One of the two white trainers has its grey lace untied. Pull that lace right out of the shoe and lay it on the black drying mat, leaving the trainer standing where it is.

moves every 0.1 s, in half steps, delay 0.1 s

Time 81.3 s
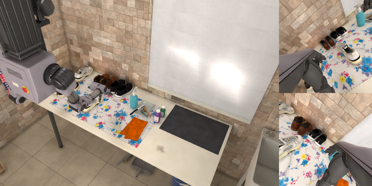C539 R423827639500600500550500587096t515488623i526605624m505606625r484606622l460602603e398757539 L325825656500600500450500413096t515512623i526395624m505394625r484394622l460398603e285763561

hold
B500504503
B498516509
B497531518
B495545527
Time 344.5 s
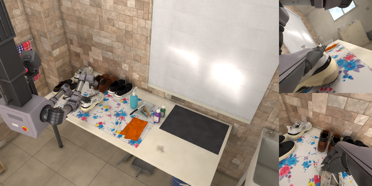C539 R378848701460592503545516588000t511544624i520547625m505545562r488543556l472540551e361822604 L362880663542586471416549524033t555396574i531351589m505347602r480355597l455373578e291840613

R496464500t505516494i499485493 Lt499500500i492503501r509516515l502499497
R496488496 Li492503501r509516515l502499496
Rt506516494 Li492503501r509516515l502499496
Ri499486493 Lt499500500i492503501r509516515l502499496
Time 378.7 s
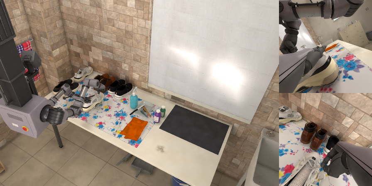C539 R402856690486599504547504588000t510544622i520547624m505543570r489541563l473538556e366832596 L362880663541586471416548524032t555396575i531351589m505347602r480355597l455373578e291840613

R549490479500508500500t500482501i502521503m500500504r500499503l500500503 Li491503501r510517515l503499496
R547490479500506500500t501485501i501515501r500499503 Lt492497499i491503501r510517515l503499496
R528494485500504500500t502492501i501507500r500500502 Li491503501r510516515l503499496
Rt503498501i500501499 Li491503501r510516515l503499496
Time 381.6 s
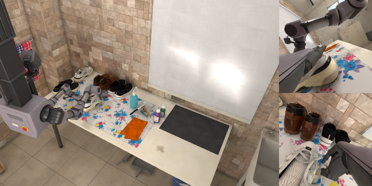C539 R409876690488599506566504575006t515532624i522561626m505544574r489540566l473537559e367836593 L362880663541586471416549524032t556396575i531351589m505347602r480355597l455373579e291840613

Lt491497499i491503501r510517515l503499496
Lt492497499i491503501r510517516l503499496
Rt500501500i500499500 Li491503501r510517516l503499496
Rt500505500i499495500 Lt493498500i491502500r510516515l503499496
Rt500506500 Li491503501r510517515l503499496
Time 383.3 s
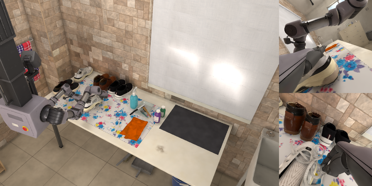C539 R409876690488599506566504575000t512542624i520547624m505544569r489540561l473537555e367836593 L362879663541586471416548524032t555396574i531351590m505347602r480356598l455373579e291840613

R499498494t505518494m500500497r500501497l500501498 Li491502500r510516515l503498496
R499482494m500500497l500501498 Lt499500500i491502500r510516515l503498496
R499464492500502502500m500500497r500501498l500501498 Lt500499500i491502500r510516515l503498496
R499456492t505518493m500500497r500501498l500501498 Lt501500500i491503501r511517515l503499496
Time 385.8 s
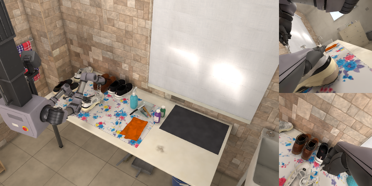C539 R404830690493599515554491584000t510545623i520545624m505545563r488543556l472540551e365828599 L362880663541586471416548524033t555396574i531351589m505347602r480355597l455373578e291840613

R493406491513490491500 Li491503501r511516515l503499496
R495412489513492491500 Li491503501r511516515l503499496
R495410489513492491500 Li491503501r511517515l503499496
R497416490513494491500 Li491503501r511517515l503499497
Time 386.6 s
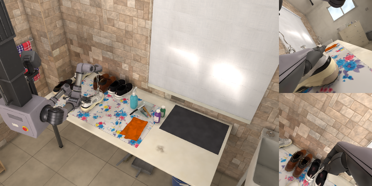C539 R404791687504594533543468584000t510547622i520543623m505545563r488543556l472540551e365815607 L362880663541586471416548525032t555396574i531351589m505347602r480355597l455373579e291840613

R506428485513502491500 Li491503501r511517516l503499496
R506434485511504491500 Li491503501r511517516l503499496
R506436485511504491500 Li491503501r511517516l503499496
R506440485511504491500 Li491503501r511517516l503499496
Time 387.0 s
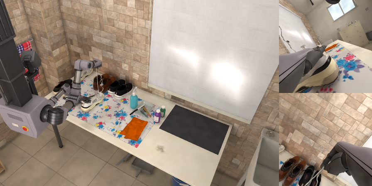C539 R405777685511591541543459581000t510548622i520543623m505545563r488543556l472540551e366811609 L362880663541586471416548525032t555396574i531351589m505347602r480355597l455373579e291840613

R508440485511504491500 Li491503501r511517516l503499496
R508440485511504491500 Li491503501r511517515l503499496
R508436481513504491500 Li491503501r511517515l503499496
R508436481513506491500 Lt495499501i491503501r511517515l503499496
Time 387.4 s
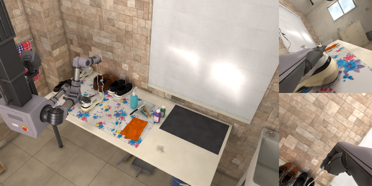C539 R408762683518585549542448575000t510548622i520543623m505545563r488543556l472540551e367804611 L363880663541586471416548524032t555396574i531351589m505347602r480355598l455373579e291840613

R508440481511506491500 Li491503501r511517515l503499496
R504456486509504493500 Li491503501r511517515l503499496
R503482492 Li491503501r511517515l503499496
Li491503501r511516515l503499496
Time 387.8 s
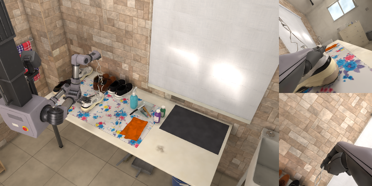C539 R409752681524581554541441570000t510548622i520543623m505545563r488543556l472540551e367800612 L363879663541586471416548525033t555397575i531351590m505347602r480356598l455373579e291840613

Li491502500r511516515l503499496
Lt495498499i491502500r511516515l503499496
Li491502500r511516515l503499496
Li491502500r511516515l503499496
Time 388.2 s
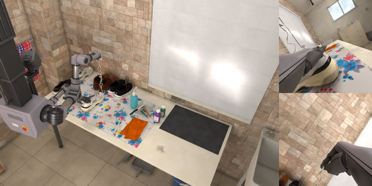C539 R409752681524581554541441570000t510548622i520543623m505545563r488543556l472540551e367800612 L362880663541586471416548524032t555396574i531351589m505347602r480355597l455373579e291840613

Li491503501r511517515l503499496
R498502498 Li491503501r511517515l503499496
Li491503501r511517515l503499496
Li491503501r511516515l503499496
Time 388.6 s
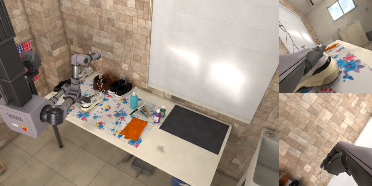C539 R409752681524581554541442570000t510548622i520543623m505545563r488543556l472540551e367800612 L362880663541586471416548525032t555396574i531351589m505347602r480356597l455373579e291840613

Li491503501r511516515l503499496
Li491503501r511516515l503499496
Li491503501r511516516l503499496
Li491503501r511517516l503499496
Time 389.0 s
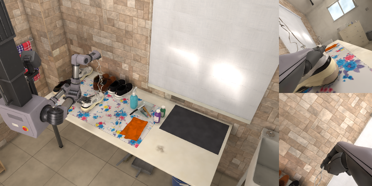C539 R409752681524581554541441570000t510548622i520543623m505545563r488543556l472540551e367800612 L362880663541586471416548524032t555396574i531351589m505347602r480355597l455373579e291840613

Li491503501r511517516l503499496
Li491503501r511516515l503499496
Li491503501r511516515l503499496
Li491503501r511516515l503499496
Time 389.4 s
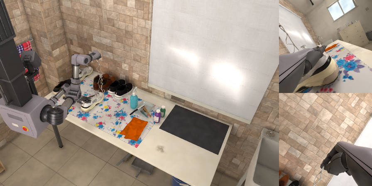C539 R409752681524581554541441570000t510548622i520543623m505545563r488543556l472540551e367800612 L362880663541586471416548524032t555396574i531351589m505347602r480355598l455373579e291840613

Li491503501r511515514l503499496
Li491503501r511515514l503499496
Li491503501r511515514l503499496
Li491503501r511516515l503499496
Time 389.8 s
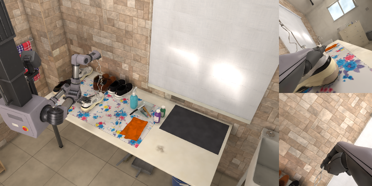C539 R409752681524581554541441570000t510548622i520543623m505545563r488543556l472540551e367800612 L362880663541586471416548524032t555396574i531351589m505347602r480355597l455373579e291840613

Li491503501r511516515l503499496
Li491503501r511516515l503499496
Li491503501r511516515l503499497
Li491503501r511516515l503499497
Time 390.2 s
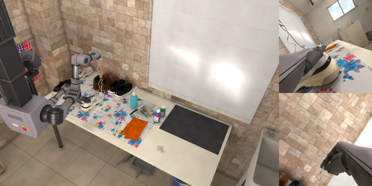C539 R409752681524581554541441570000t510548622i520543623m505545563r488543556l472540551e367800612 L362880663541586471416548524032t555396574i531351589m505347602r480355597l455373579e291840613

Li491503501r511516515l503499496
Li491503501r511516515l503499496
Li491503501r511516515l503499496
Li491503501r511516515l503499496
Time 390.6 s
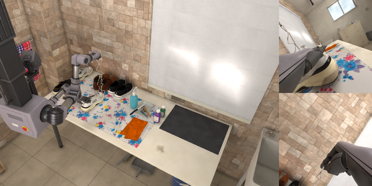C539 R409752681524581554541441570000t510548622i520543623m505545563r488543556l472540551e367800612 L362880663541586471416548524032t555396574i531351589m505347602r480355597l455373579e291840613

Li491503501r511516515l503499496
Li491503501r511516515l503499496
Li491503501r511516515l503499496
Li491503501r511517515l503499496
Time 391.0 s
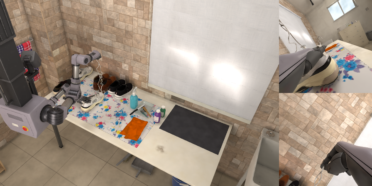C539 R409752681524581554541441570000t510548622i520543623m505545563r488543556l472540551e367800612 L362880663541586471416548524032t555396574i531351589m505347602r480355597l455373579e291840613

Li491503501r511517515l503498496
Li491503501r511517514l503498496
Li491503501r511516514l503499496
Li491503501r511516515l503499496
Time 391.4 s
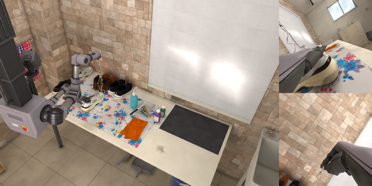C539 R409752681524581554541441570000t510548622i520543623m505545563r488543556l472540551e367800612 L362880663541586471416548525032t555396574i531351589m505347602r480356597l455373578e291840613

Li491503501r511516515l503499496
Li491503501r511516515l503499496
Li491503501r511517515l503499496
Li491503501r511517515l503499496
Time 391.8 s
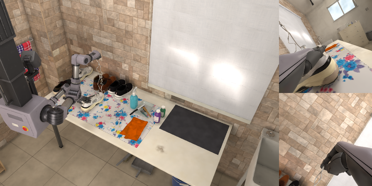C539 R409752681524581554541441570000t510548622i520543623m505545563r488543556l472540551e367800612 L362880663541586471416548525032t555396574i531351589m505347602r480355597l455373578e291840613

Li491503501r511517516l503499497
Li491503501r511517516l503499497
Li491503501r511517516l503499497
Li491503501r511517516l503499496
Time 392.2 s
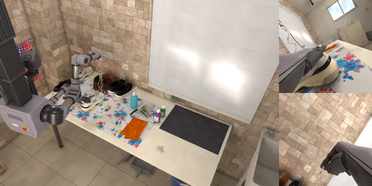C539 R409752681524581554541441570000t510548622i520543623m505545563r488543556l472540551e367800612 L362879663541586471416548525032t555396574i531351589m505347602r480355597l455373579e291840613

Li491503501r511517515l503498496
Li491503501r511517515l503498496
Li491503501r511517515l503498496
Li491503501r511517515l503499496
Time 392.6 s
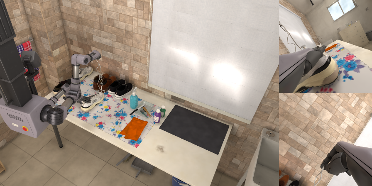C539 R409752681524581554541441570000t510548622i520543623m505545563r488543556l472540551e367800612 L362879663541586471416548525032t555396574i531351589m505347602r480356597l455373578e291840613

Li491503501r511517515l503499496
Li491503501r511517515l503499496
Li491503501r511517515l503499496
Li491503501r511517515l503499496
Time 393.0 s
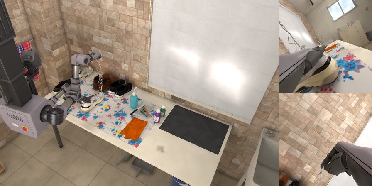C539 R409752681524581554541441570000t510548622i520543623m505545563r488543556l472540551e367800612 L362880663541586471416548525032t555396574i531351589m505347602r480356597l455373578e291840613

Li491503501r511517516l503499496
Li491503501r511517516l503499496
Li491503501r511516516l503499496
Li491503501r511517516l503499496
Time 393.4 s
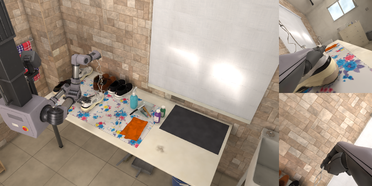C539 R409752681524581554541441570000t510548622i520543623m505545563r488543556l472540551e367800612 L362880663541586471416548525032t555396574i531351589m505347602r480355597l455373578e291840613

Li491503501r511517515l503499496
Li491503501r511517515l503499496
Li491503501r511516515l503499496
Li491503501r511516515l503499496
Li491503501r511516515l503499497
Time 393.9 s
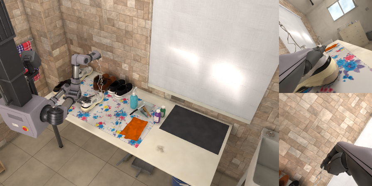C539 R409752681524581554541441570000t510548622i520543623m505545563r488543556l472540551e367800612 L362880663541586471416548524032t555396574i531351589m505347602r480355597l455373578e291840613

Li491503501r511517515l503499497
Li491503501r511517515l503499497
Li491503501r511517515l503499496
Li491503501r511516515l503498496
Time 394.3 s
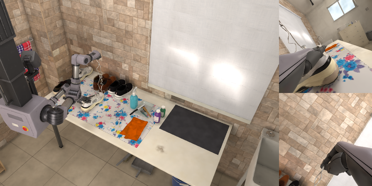C539 R409752681524581554541441570000t510548622i520543623m505545563r488543556l472540551e367800612 L362879663541586471416548525032t555396574i531351589m505347602r480355597l455373579e291840613

Li491503501r511516515l503498496
Li491503501r511516515l503498496
Li491503501r511516515l503499496
Li491503501r511517515l503499496
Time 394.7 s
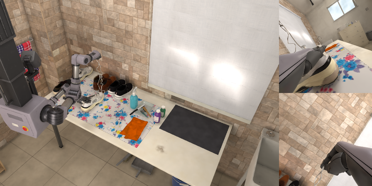C539 R409752681524581554541441570000t510548622i520543623m505545563r488543556l472540551e367800612 L362880663541586471416548524032t555396574i531351589m505347602r480355597l455373578e291840613

R503480488 Li490503501r511517516l503499496
R511446473502502500500 Li490503501r511517516l503499496
R516418464502504498500 Li490503501r511516515l503499496
R518410460502504498500 Li490503501r511517515l503499497
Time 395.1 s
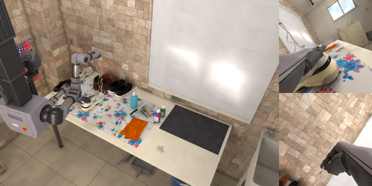C539 R411747679524581554541441569000t510548622i520543623m505545563r488543556l472540551e369797613 L362880663541586471416548524032t555396574i531351589m505347602r480355597l455373578e291840613

R518414462502504498500 Li490503501r511517515l503499497
R518414462504504498500 Li490503501r511517515l503499497
R520416460504504498500 Li490503501r511516515l503499496
R522420460502504498500 Li490503501r511516515l503498496
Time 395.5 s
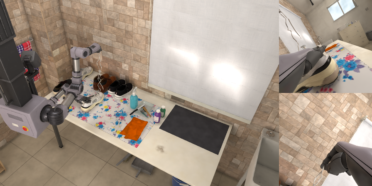C539 R415726670527579555543439566000t510548622i520543623m505545563r488543556l472540551e376778614 L362880663541586471416549525032t555396574i531351590m505347602r480356598l455373579e291840613

R527422459502502498500 Li490503501r511516515l503498496
R529424459504502498500 Li490503501r511516516l503498496
R531426459504502496500 Li490503501r511517516l503499496
R531426459504502496500 Li490503501r511517516l503499496
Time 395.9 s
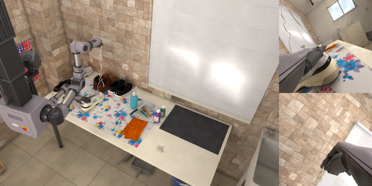C539 R420711664529577556543437565000t510548622i520543623m505545563r488543556l472540551e381767612 L362880663541586471416548525032t555396574i531351589m505347602r480355597l455373578e291840613

R529426459504502496500 Li490503501r511515514l503499496
R529430459 Li490503501r511515514l503499496
R526438465504502498500 Li490503501r511515514l503499496
R524444466504502496500 Li490503501r511516515l503499496
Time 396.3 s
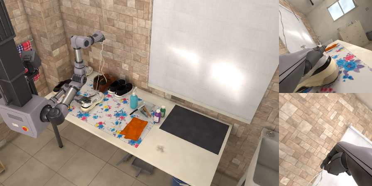C539 R427696656531575558543435562000t510548622i520543623m505545563r488543556l472540551e386753607 L362880663541586471416548524032t555396574i531351589m505347602r480355597l455373578e291840613

R524448468504502496500 Li490503501r511516515l503499497
R521448470 Li490503501r511517515l503499497
R521454470504500498500 Li490503501r511517515l503499497
R519458472 Li490503501r511516515l503499496
